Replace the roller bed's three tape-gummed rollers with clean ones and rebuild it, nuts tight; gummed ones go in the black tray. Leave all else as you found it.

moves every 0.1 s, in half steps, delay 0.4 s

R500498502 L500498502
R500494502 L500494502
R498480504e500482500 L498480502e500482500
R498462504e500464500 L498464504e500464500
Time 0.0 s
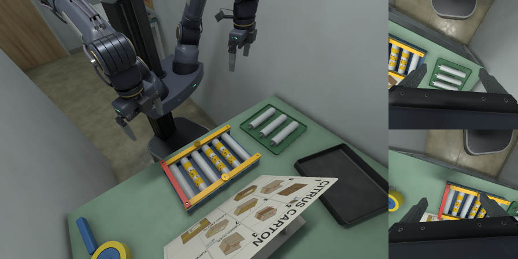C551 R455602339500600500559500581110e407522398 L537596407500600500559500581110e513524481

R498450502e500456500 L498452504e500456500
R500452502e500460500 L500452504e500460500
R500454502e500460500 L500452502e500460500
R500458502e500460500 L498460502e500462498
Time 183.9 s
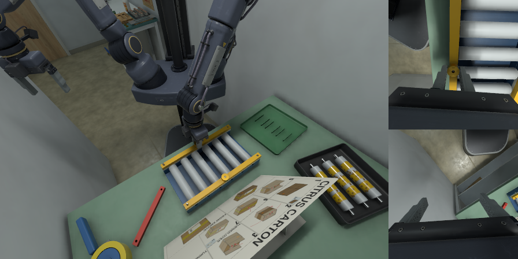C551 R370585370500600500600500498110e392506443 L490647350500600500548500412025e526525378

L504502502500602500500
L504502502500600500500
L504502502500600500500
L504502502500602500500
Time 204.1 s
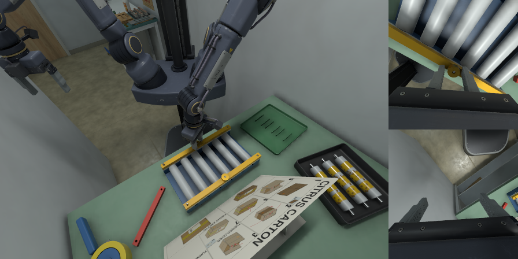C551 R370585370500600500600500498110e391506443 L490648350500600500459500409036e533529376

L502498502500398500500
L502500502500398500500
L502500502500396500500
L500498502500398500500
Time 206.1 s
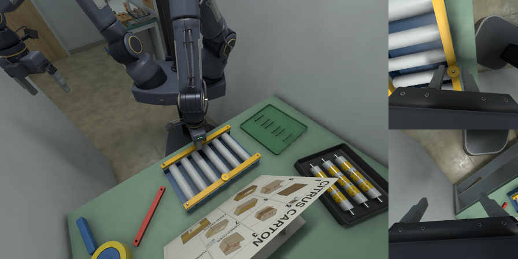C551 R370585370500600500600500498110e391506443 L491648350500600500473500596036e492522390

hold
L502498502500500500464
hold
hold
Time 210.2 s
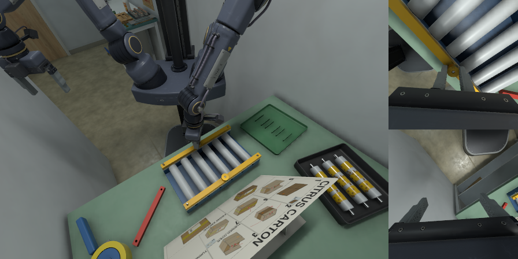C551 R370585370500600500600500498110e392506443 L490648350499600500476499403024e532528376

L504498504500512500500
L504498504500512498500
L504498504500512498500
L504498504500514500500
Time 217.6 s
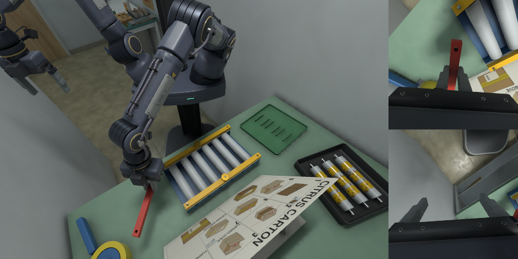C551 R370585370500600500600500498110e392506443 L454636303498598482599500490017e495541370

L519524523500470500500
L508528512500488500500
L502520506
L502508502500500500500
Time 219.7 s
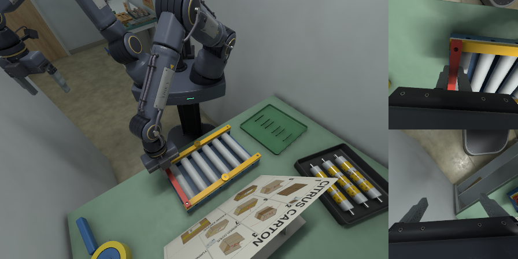C551 R370585370500600500600500498110e392506443 L464647318509599485584500554017e488536376

hold
hold
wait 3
L502482502
L502462502
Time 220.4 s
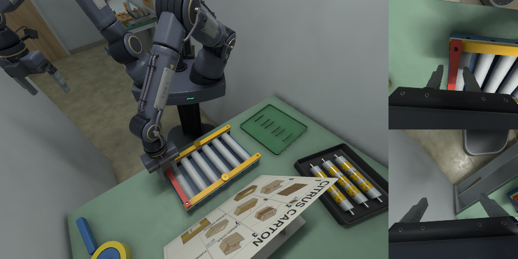C551 R370585370500600500600500498110e392506443 L464647318509599486584500554048e489536376

L502448504
L504442506
L506438512
L511438522
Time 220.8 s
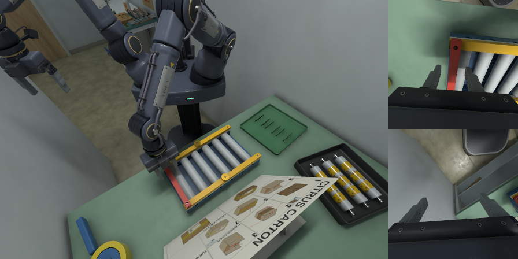C551 R370585370500600500600500498110e392506443 L464645318509598485584500554050e489535377

L517438533
L521442539
L525444545
L526450549
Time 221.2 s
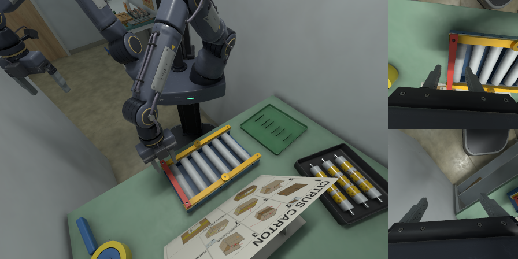C551 R370585370500600500600500498110e392506443 L465632320509598485584500554050e492528381

L521462541
L515474530
L508486516
hold
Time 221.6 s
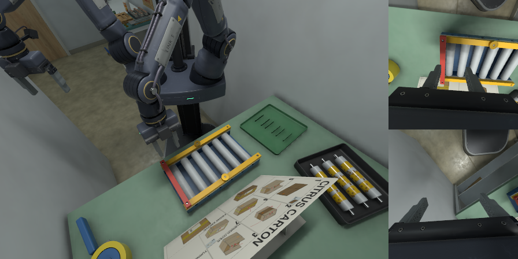C551 R370585370500600500600500498110e391506443 L469620329509598485584500554050e498518391

L502498502
hold
hold
hold
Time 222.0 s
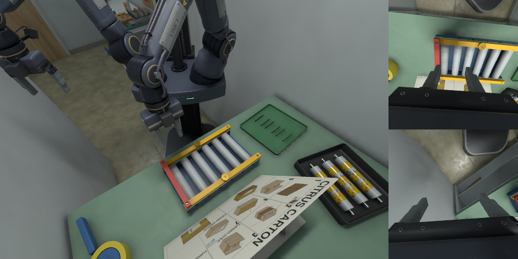C551 R370585370500600500600500498110e391506443 L472615334509598485584500554050e503513397

hold
hold
hold
hold
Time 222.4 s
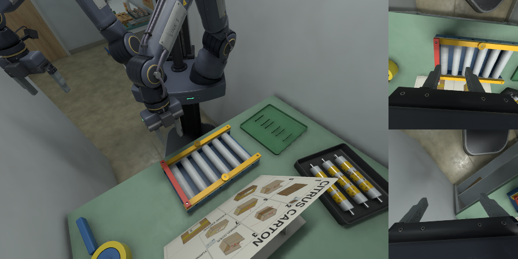C551 R370585370500600500600500498110e391506443 L472615334509599486584500554050e503513397

hold
hold
hold
hold
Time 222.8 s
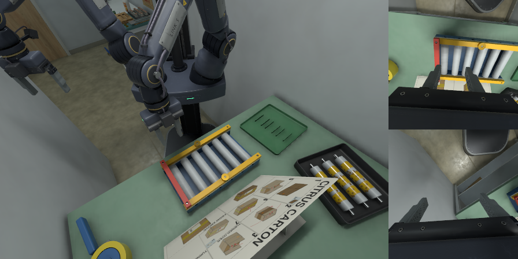C551 R370585370500600500600500498110e391506443 L472615334509599486584500554050e503513397

done
